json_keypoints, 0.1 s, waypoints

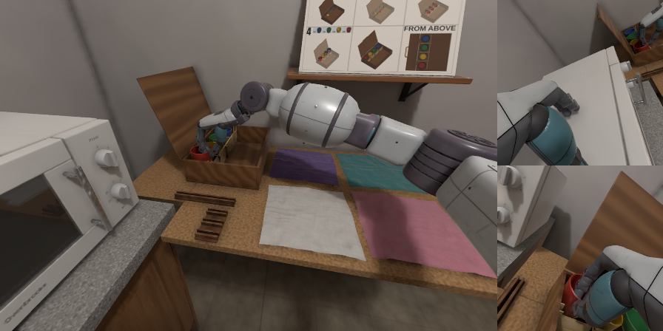R 869 -10 1014, 11 20 -97, 51 83 23, 1, tips 22 51 152, 31 71 154, 6 72 154. L 495 428 1213, 0 0 -100, -100 0 0, 119, tips 21 14 152, 30 -130 154, 6 -130 154. Base. Head -12 31. Camera 247 -18 1329, 84 -17 -52, -20 -98 0
{"right": {"points": [856.0, -33.8, 1130.6, 863.3, -18.4, 1011.3, 874.0, -1.2, 1016.0], "thumb": [22.0, 50.5, 151.8], "index": [30.7, 71.2, 153.9], "middle": [6.5, 72.4, 154.0]}, "left": {"points": [495.1, 427.8, 1332.9, 425.6, 427.8, 1212.9, 564.6, 427.8, 1212.9], "thumb": [21.4, 13.5, 151.9], "index": [29.9, -129.6, 153.6], "middle": [5.8, -130.1, 154.5]}, "base": [0.0, 0.0, 0.000], "head": [-0.202, 0.549]}

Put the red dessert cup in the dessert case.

{"right": {"points": [856.0, -34.0, 1123.2, 863.6, -18.1, 1004.1, 873.9, -1.5, 1008.6], "thumb": [23.0, 65.5, 146.8], "index": [30.0, 57.7, 148.8], "middle": [6.5, 64.7, 150.3]}, "left": {"points": [494.8, 427.8, 1333.0, 425.3, 427.8, 1213.0, 564.3, 427.8, 1213.0]}, "base": [0.9, 0.4, 0.000], "head": [-0.192, 0.563]}
